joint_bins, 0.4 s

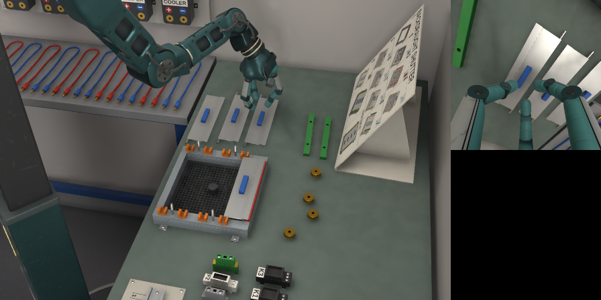R joints -14 23 72 -36 -76 -115, 544 54 68, 0 0 -100, -68 73 0, 31, tips 0 -24 152, 20 12 152, -21 12 152. Torso joints 829. Base. Camera -215 -991 1022, 40 64 -66, 83 -55 -4

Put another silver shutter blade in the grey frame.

129 129 120 128 134 133 58 128 128 128 129 129 128 127 129 128 128 128 128 128
